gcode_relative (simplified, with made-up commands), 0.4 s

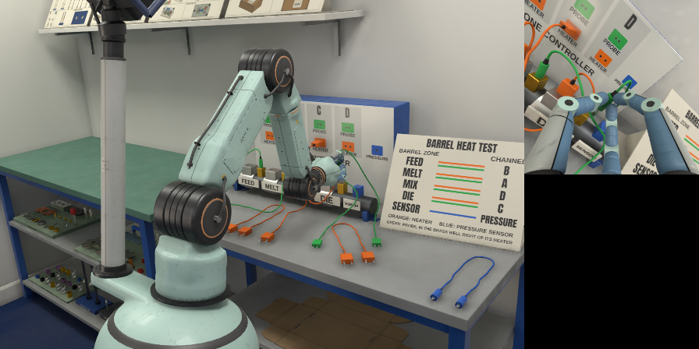R 621 80 978, 99 16 -4, 16 -97 18, 9, tips 0 -14 145, 10 6 145, -10 6 145. Base. Camera -674 -780 1443, 70 64 -30, 66 -75 -7

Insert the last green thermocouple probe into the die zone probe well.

G91 G1 X23.1 Y6.6 Z-9.5 A0.0 B0.0 C0.0 S0.0
